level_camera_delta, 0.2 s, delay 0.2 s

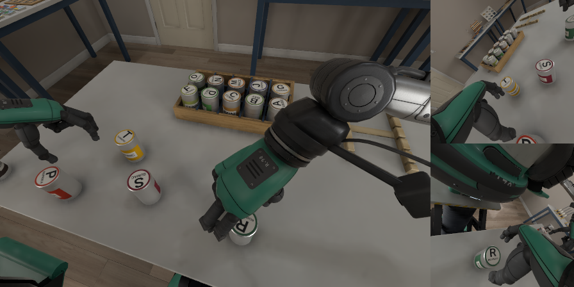R 29 311 94, -2 100 2, -88 -1 -47, 74, tips 15 3 124, 24 92 125, 7 91 125, -10 40 66, -21 40 59. L -326 313 247, 3 100 -1, -72 1 -69, 74, tips 15 -2 125, 24 -91 125, 6 -91 125, -10 -40 66, -21 -39 60. Base. Head 17 43. Camera 1244, -4 79 61, 100 5 0

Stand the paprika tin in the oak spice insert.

R500500500500500500501t500500499i500500501m500500500l500500500 L453501447503528503500t500501500i500500500m500500500r500500499l500500500 B500500500 E499499
